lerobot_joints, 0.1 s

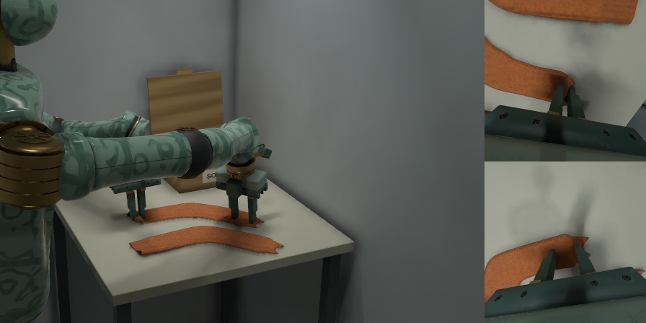R joints 95 -12 -101 37 -112 81 -7, 631 70 15, 14 10 -98, 56 -83 0, 36. L joints 54 41 -55 128 108 -137 30, 407 178 14, 6 0 -100, -100 1 -6, 9. Torso joints 227. Base. Camera -72 -1270 723, 43 83 -35, 89 -45 3
{"right_j1.pos": 95.3, "right_j2.pos": -12.5, "right_j3.pos": -101.5, "right_j4.pos": 36.7, "right_j5.pos": -112.5, "right_j6.pos": 80.8, "right_j7.pos": -6.8, "right_grip.pos": 33, "left_j1.pos": 53.5, "left_j2.pos": 41.4, "left_j3.pos": -55.2, "left_j4.pos": 127.7, "left_j5.pos": 108.0, "left_j6.pos": -136.9, "left_j7.pos": 30.3, "left_grip.pos": 8, "t1.pos": 226.7, "forward.pos": 0.0, "left.pos": 0.0, "turn_left.pos": 0.0}

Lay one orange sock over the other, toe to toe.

{"right_j1.pos": 94.9, "right_j2.pos": -13.2, "right_j3.pos": -101.6, "right_j4.pos": 36.2, "right_j5.pos": -112.5, "right_j6.pos": 80.6, "right_j7.pos": -6.5, "right_grip.pos": 27, "left_j1.pos": 53.6, "left_j2.pos": 40.6, "left_j3.pos": -54.7, "left_j4.pos": 125.6, "left_j5.pos": 107.5, "left_j6.pos": -136.6, "left_j7.pos": 28.6, "left_grip.pos": 5, "t1.pos": 226.2, "forward.pos": -0.1, "left.pos": 0.0, "turn_left.pos": 0.0}
